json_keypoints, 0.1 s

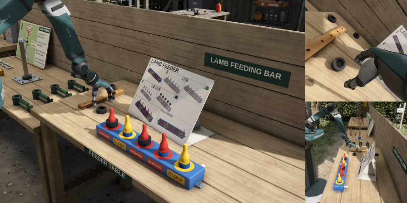R 576 157 77, 0 0 -100, 96 27 0, 73, tips 15 3 124, 24 91 125, 7 91 125. Base. Camera 168 -1169 698, 42 81 -41, 89 -45 1
{"arm": {"points": [575.5, 157.1, 197.2, 530.5, 144.3, 77.2, 620.5, 169.2, 77.1], "thumb": [15.0, 2.7, 124.4], "index": [23.5, 90.9, 125.2], "middle": [6.5, 91.1, 125.5]}, "base": [0.0, 0.0, 0.000]}

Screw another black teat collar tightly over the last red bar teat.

{"arm": {"points": [577.7, 189.5, 184.0, 533.9, 175.2, 63.7, 622.7, 204.9, 64.3], "thumb": [15.3, 2.1, 124.4], "index": [23.5, 91.1, 125.2], "middle": [6.8, 91.2, 125.5]}, "base": [-0.1, 0.0, 0.000]}
